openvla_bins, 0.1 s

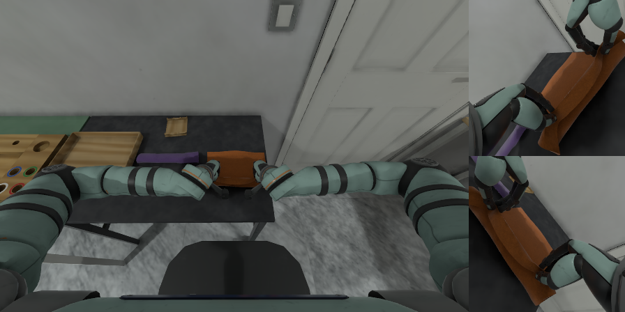R 82 77 604, -1 52 85, -16 -84 51, 3, tips 15 30 104, 18 46 105, 3 46 105. L -68 75 605, 1 52 85, -18 84 -51, 0, tips 14 -34 103, 18 -49 105, 3 -46 104. Base. Head 0 50. Camera 1385, 0 -56 -83

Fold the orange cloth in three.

128 128 137 129 128 127 0 128 128 128 128 128 128 128 128 128 128 129 136 128 128 128 0 128 128 128 128 128 128 128 128 128 128 128 128 128 128
